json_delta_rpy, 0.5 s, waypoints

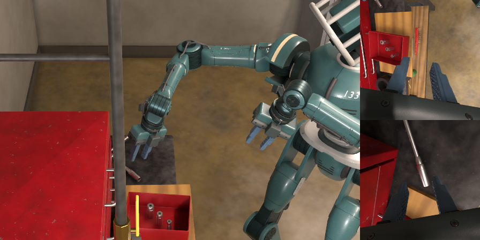R 544 -408 86, 26 -18 -95, -93 20 -30, 38. L 449 -42 318, 14 -37 -92, -49 78 -39, 34. Camera 1530 587 1426, -58 -49 -65, -67 74 4

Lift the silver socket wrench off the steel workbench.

{"right": {"position": {"x": 19.2, "y": 16.8, "z": -14.8}, "rotation": {"roll": -8.7, "pitch": 18.3, "yaw": 2.2}}, "left": {"position": {"x": 0.0, "y": 0.4, "z": -0.3}, "rotation": {"roll": 0.0, "pitch": 0.1, "yaw": 0.0}}}
